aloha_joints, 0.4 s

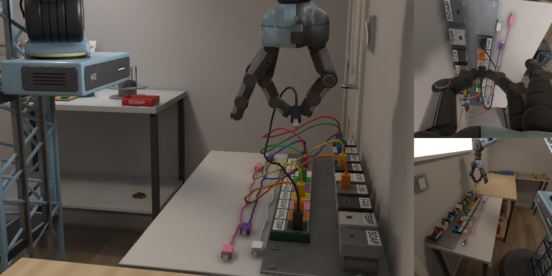R joints 69 48 55 95 145 -60 -5, 660 -343 245, 3 13 -99, -100 0 -3, 12, tips 0 -21 175, 30 97 176, 0 14 178, -30 94 176. Torso joints 597. Base. Camera 673 -1274 394, -17 96 -22, 98 18 0
[1.207, 0.839, 0.967, 1.657, 2.525, -1.044, -0.081, 0.08, 0.000, -0.021, 0.175, 0.030, 0.097, 0.176, 0.000, 0.014, 0.178, -0.030, 0.094, 0.176, 0.597, 0.000, 0.000, 0.000]

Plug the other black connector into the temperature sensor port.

[1.243, 1.054, 1.046, 1.418, 2.684, -1.234, -0.255, 0.00, 0.000, -0.010, 0.171, 0.030, 0.097, 0.176, 0.000, -0.004, 0.170, -0.030, 0.094, 0.176, 0.597, 0.000, 0.000, 0.000]
